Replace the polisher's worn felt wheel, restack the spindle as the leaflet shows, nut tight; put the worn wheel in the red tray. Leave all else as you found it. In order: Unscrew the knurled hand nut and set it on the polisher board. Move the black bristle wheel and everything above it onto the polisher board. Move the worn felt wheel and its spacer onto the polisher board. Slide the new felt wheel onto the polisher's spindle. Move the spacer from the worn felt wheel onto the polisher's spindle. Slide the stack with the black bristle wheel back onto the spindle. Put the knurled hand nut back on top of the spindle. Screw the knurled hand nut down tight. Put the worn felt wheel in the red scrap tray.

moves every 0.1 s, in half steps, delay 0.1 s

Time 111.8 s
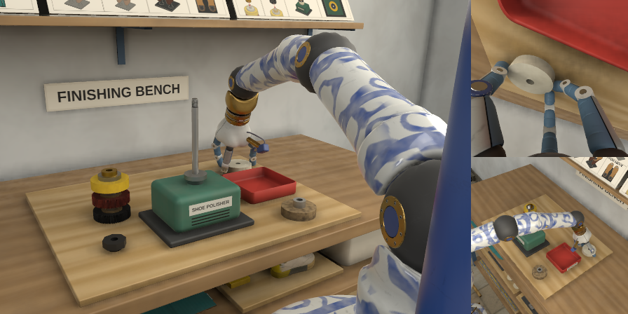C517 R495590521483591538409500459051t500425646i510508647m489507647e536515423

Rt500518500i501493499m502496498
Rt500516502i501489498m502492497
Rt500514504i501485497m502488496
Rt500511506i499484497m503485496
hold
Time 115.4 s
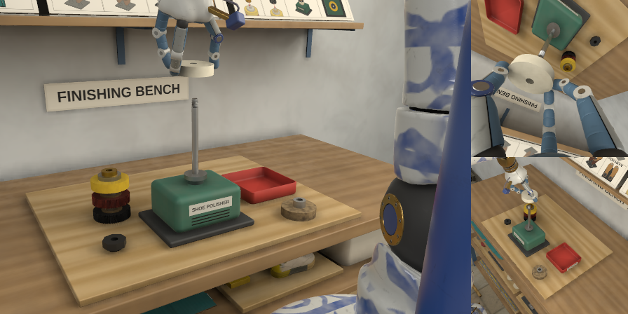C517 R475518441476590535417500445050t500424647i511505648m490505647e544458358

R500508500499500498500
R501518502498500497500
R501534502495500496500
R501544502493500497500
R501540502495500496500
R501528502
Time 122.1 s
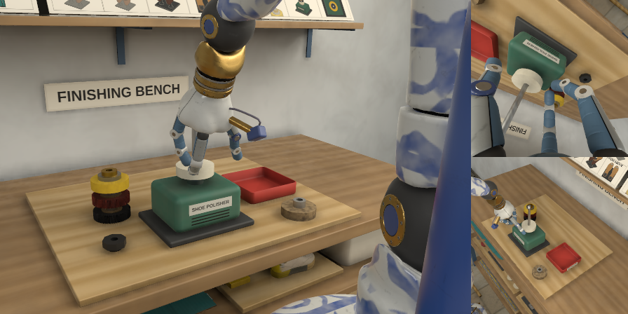C517 R484557427477591536417501445060t500414645i512507646m487507647e545458353

R537482504495506496500t500518500
R562488508491510494500t500517500
R584502519485514493500t500517500
R597516530483520493500t500517500
R599526541480524489500t500513500
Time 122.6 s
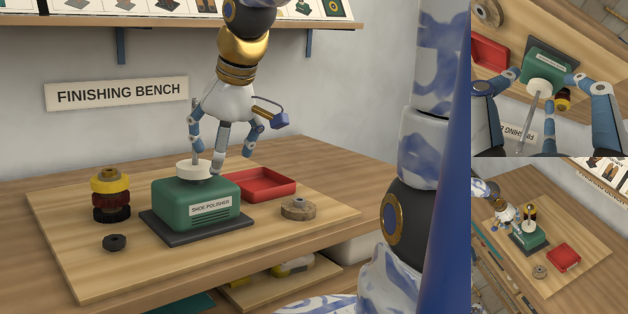C517 R493554429481593532414500449070t500441647i530517647m470518647e546457349

R596532547479524488500t500512500
R591538556478524489500t500508500
R583542564477526492500t500506499i491495498m509494498
R577546568478524493500t500502500i500500501m500499500e524532605
R569550571480522492500t500502500i499499500m501499500
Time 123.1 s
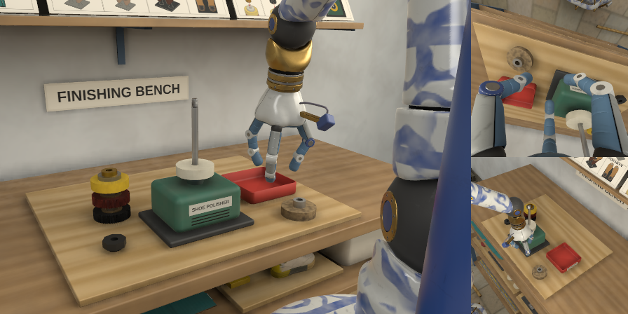C517 R521564442495599514404499471054t500461646i529517646m471517646e549460367

R556554566484518494500t500503501i504502501m496503501
R539554556489514495500t500503500
R522544536495508496500
R509530516497504500500i501501500
R501514504500502500500
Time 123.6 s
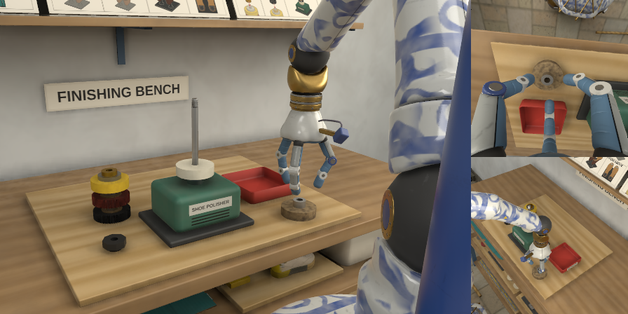C517 R534577457500600500401500485053t500465647i530517647m470517647e553471390

R500504503
hold
hold
hold
hold
R500506500t500502500i497498500m502498500
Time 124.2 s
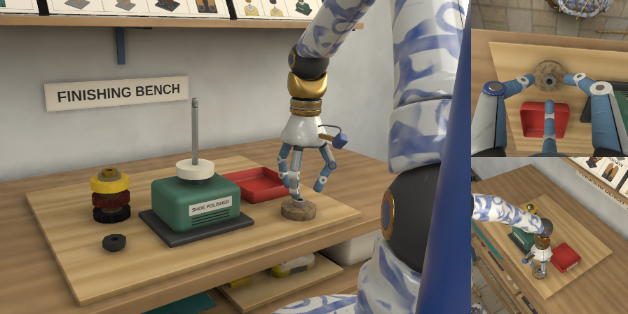C517 R534579458500600500401500486054t500465646i530517647m470517647e553472392

R498512501t500505500i495497500m504497500
R498522501m504497500
R500528500t500505500i495497500m505498500
R500524500t500505500i495497500m505498500
R501516502t500505500i495497500m505498500
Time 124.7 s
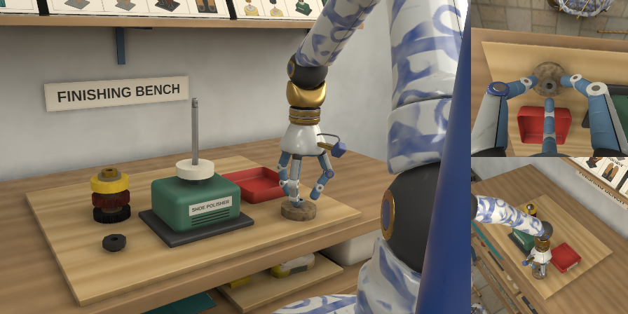C517 R534584458500600500401500486042t500471646i524514647m475514647e553473394

Rt500505500i495497500m504497500
R502502499t500505500i495497500m504497500
Rt500505500i495497500m504497500
Rt500505500i495497500m505497500
Rt500505500i495497500m505497500
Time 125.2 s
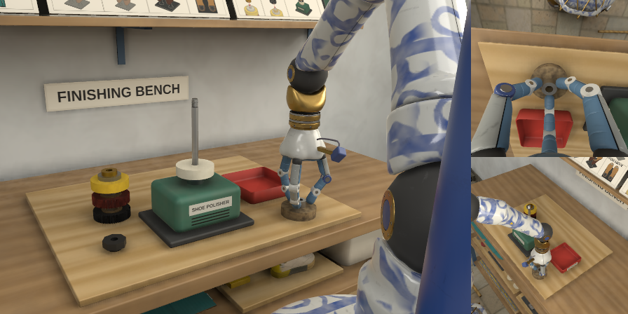C517 R534585458500600500401500486026t500479646i517510647m481511647e553474395

Rt500502500i499499500m505497500
Rt500505497i492495495m508496496
Rt500511494i484491490m515492491
Rm514492491
R500490500t500511495i486493492
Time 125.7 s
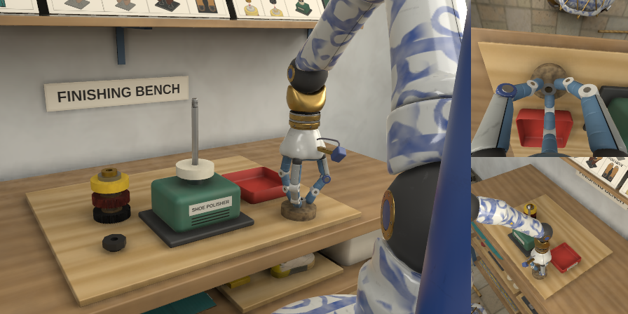C517 R534585458500600500401500486020t500481646i515508646m484509646e553474395

R498476501
R496454498500496500500i486492493m513491493
R491436497500494500500t500512495i485492492
R481418494500490500500m514491492
R471406493500488500500t500514494i483491491m516490491
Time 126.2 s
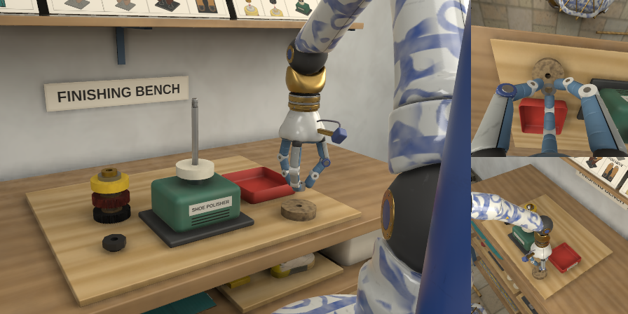C517 R533574458500600500401500483020t500481646i515508646m484509646e553471391

R460404491500484500500t500515493i481490489m518489489
R452406490498482501500i480489489m518488489
R446412489497482500500
R439414486497480500500i481489489
R432420486500480500500
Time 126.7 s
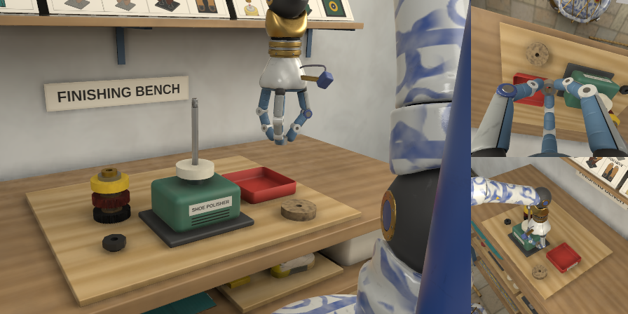C517 R521550455500600500405500468020t500481646i514508646m484509646e550466382

R428424484500480500500
R423430483498482501500
R420436483498482501500
R414444482500482500500
R411450481500484500500
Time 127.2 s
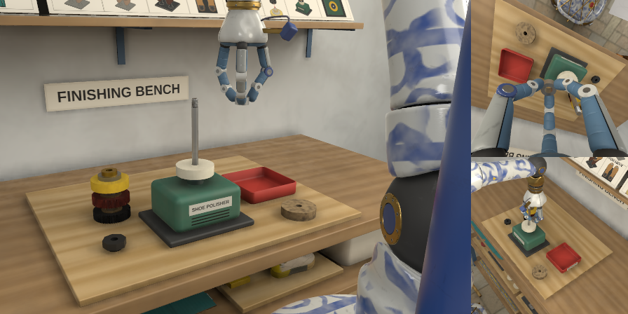C517 R501531451500600500412500452020t500481646i514508646m484509646e544465380

R417462482498488501500
R429476486498492501500
R449488489500494500500
R468494493
R485496496
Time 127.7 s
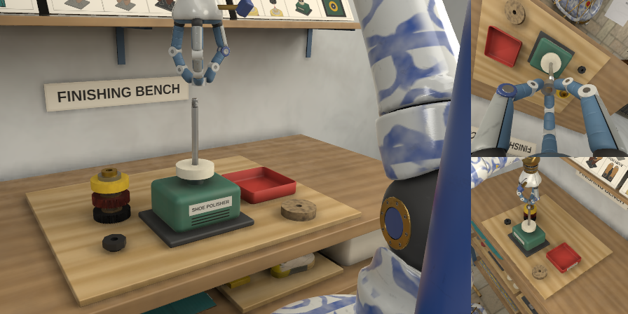C517 R484523447501600500417500445020t500481646i514508646m484509646e536469385

hold
hold
hold
hold
R500508500
R500518500
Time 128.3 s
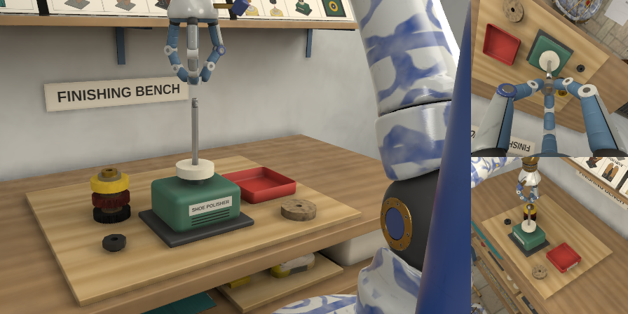C517 R482523446500600500417500445020t500481646i514508646m484509646e535469385

R498526501
R500526500
R501522502
R501514502
R500512500
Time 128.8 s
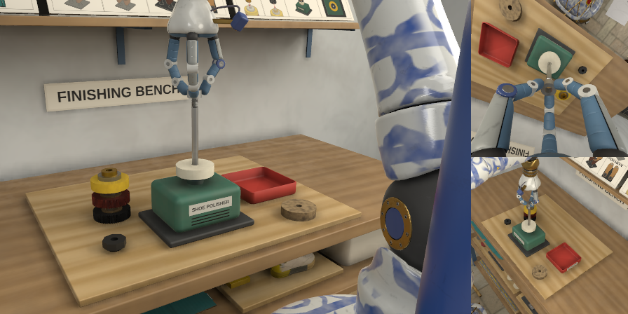C517 R482529447500600500417500445020t500481646i514508646m484509646e536469385

R500510500
R500506500
hold
hold
R500506500
